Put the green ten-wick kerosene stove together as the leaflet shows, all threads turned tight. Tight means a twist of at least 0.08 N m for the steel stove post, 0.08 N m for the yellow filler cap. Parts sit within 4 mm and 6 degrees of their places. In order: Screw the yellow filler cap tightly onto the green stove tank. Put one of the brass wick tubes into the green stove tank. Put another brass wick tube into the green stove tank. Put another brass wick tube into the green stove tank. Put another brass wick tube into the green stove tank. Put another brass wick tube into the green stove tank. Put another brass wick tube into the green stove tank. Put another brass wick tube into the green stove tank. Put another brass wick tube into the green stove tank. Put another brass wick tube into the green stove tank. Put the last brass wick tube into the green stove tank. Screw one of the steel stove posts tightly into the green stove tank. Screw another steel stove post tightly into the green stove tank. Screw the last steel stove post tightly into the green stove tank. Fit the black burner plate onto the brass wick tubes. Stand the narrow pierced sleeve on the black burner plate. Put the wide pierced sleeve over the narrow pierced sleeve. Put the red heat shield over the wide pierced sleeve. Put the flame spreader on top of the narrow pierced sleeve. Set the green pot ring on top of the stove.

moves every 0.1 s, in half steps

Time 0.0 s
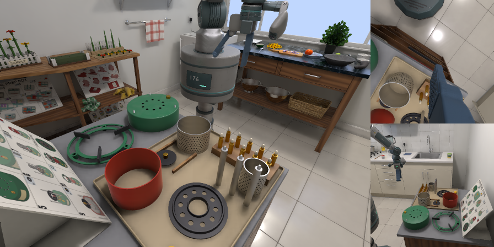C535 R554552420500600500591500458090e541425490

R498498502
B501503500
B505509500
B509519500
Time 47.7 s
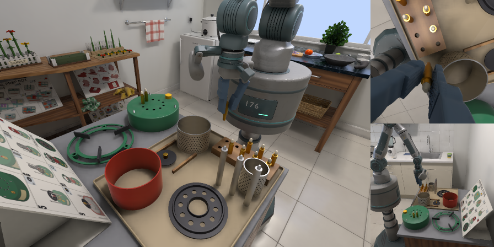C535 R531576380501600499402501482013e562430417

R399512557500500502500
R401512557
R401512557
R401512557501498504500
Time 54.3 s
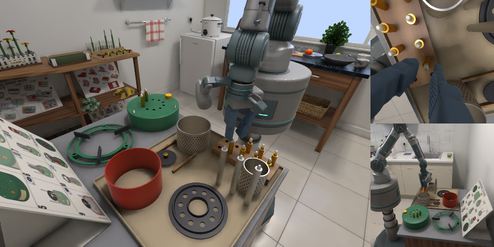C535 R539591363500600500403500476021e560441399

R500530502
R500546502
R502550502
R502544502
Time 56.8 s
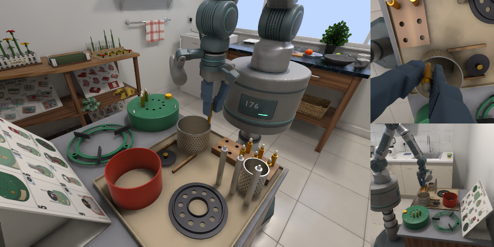C535 R519577376501600499408501461013e555434415

R406514568500478502500
R407514568500478502500
R405512566500478502500
R405512566503478504500
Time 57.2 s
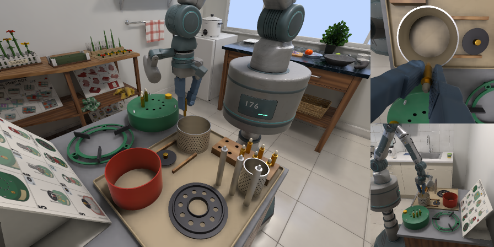C535 R499580390501600499415500447013e543437421

R407514566503480504500
R407514566500480502500
R406514568500478502500
R407514568500478502500
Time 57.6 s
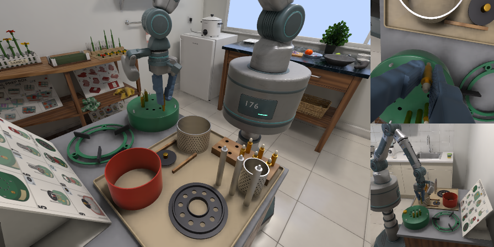C535 R480583403501600499424500434013e532443427

R413512562500480502500
R432508548500484502500
R454506534500490502500
R479502516
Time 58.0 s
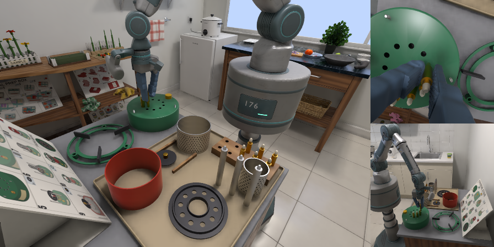C535 R465586413501600499433500426013e524449432

R495498507502498502500
hold
R502498500
hold
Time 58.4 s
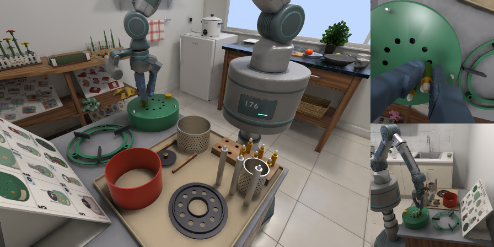C535 R464586414501600500433500425013e523449432

R500506500
R502512500
R502516500
R502514500
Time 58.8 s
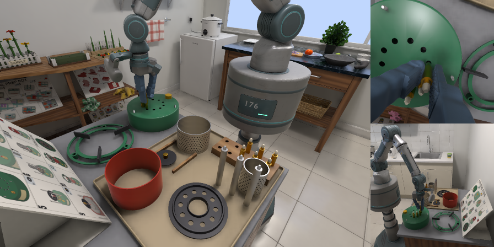C535 R464588414501600500433501426013e522451431

R504516501
R504522501
R502526502
R502522502
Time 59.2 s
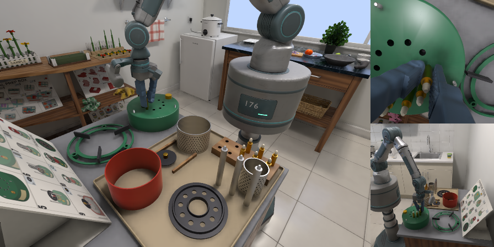C535 R464593413501600500433501426013e519454431

R502510502
R502502502
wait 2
R502500502500500500510
R502500502500500500508
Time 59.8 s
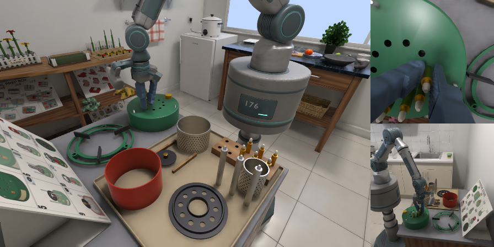C535 R464595413501600500433500426013e518454431

hold
hold
hold
hold
R502490500
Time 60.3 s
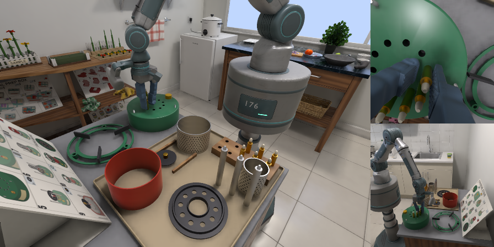C535 R464595414501600500433501426021e518455431

R502480500
R502468498
R502460500
R502442500
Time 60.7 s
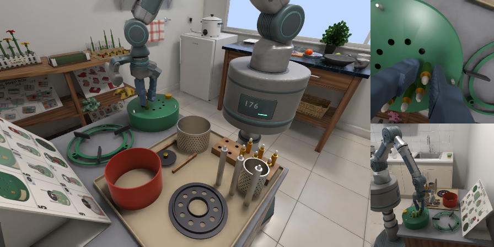C535 R463590413501600500433500426021e521452431

R502418502
R522414489
R556438472
R583472455500498500500
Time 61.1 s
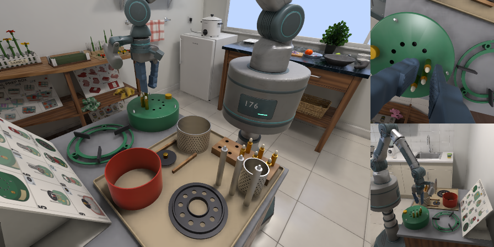C535 R468575411500600500433500426021e531442432

R594498449
R596512448
R596518450
R596516448500498498500
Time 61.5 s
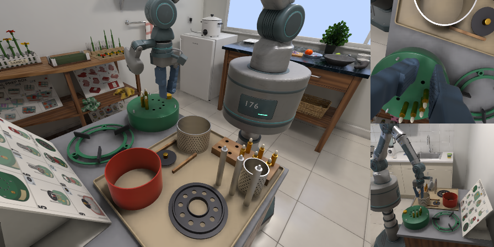C535 R485576401500600500434500425021e540438426

R598516448
R598516448498498500500
R598516448498498500500
R598516448
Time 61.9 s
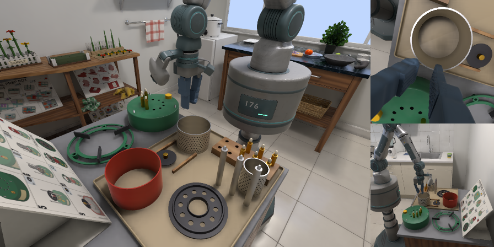C535 R507581389499600500435500424021e548436419

R598518448500498498500
R596518448
R598516448498498498500
R598516448498498498500
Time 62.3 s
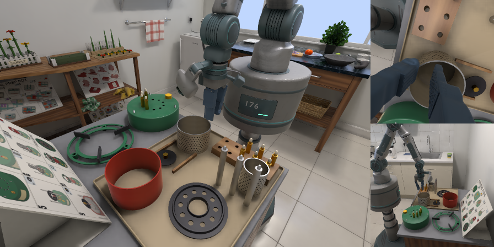C535 R526585378499600500436500423021e555436411

R598516448
R596518448500498498500
R594518449
R581514455498498498500
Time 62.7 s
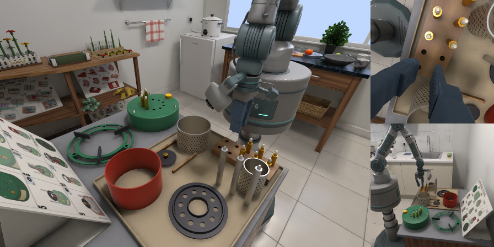C535 R546588367499600501437500423021e565437401

R561510467
R535504483
hold
R502498500
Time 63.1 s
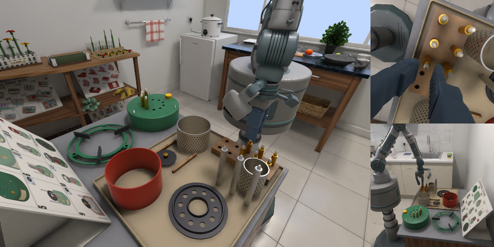C535 R555590363500600500437500422021e569438398

hold
hold
hold
hold
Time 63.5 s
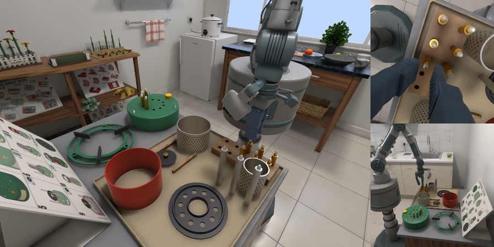C535 R555590363500600500437500422021e569438398

R498500500
hold
hold
hold
R503502504
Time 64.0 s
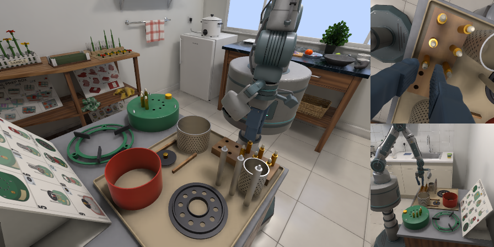C535 R554590363500600500437500422021e569439397

R505508505
R505516503
R503522504
R500534502
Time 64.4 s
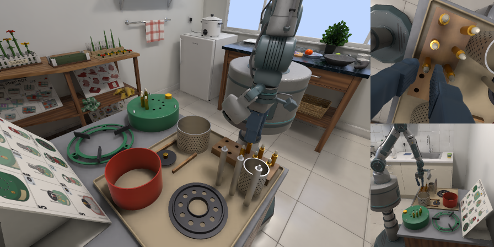C535 R555594363500600500437500422021e568441395

R500544502
R500544502
R501536504
R503522505
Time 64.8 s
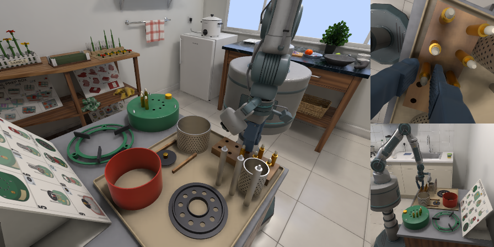C535 R555603363500600500437500422021e565447388

R505510507
R503502505
R501500504
hold
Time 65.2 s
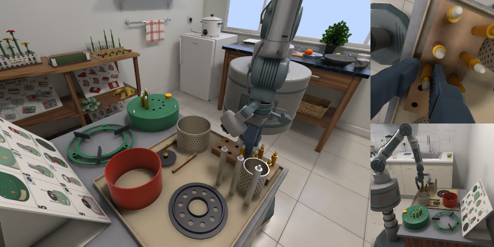C535 R555604364500600500437500422021e565448387

R500498502500500500487
hold
hold
hold
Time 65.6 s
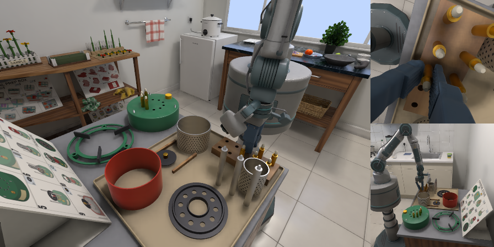C535 R555604364500600500437500422014e565448387

R502496502
R502482502
R500460502
R500430502
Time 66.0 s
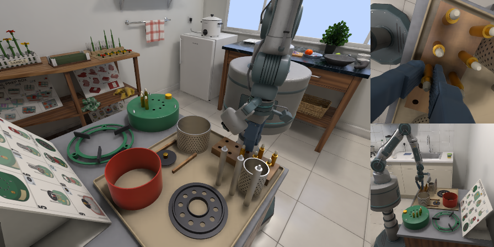C535 R555601364500600500437500422013e566446390

R496408503500498500500
R480404512500494500500
R456416527502492500500
R431444542502488500500
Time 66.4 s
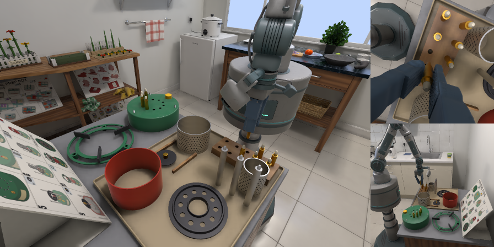C535 R553585365500600499439499421013e569434405

R413470552502482500500
R406488558500480500500
R404496558500480502500
R406498560500482502500
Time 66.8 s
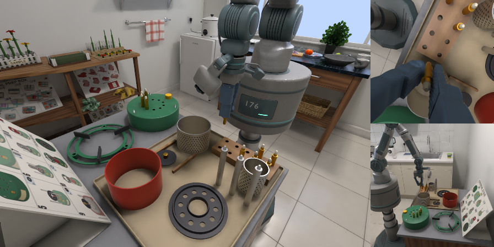C535 R533579377501600499451500413013e561432414

R406498560502480502500
R404498560502480502500
R404498560501480504500
R404498558501482504500
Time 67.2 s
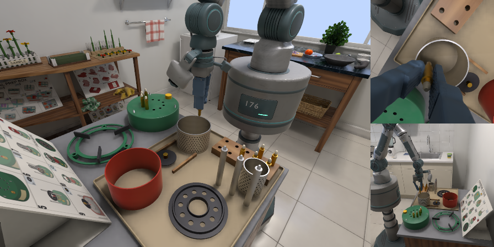C535 R513579388501600499463500407013e551433420

R406498558500482502500
R406498558502480502500
R406498560502480502500
R406498560500480502500
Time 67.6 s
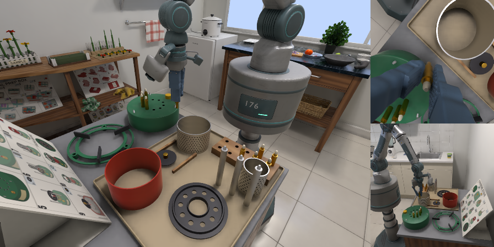C535 R493578400501600500476500403013e542436426

R406500558500480502500
R411510555500482502500
R422522548502484502500
R449534533502490502500
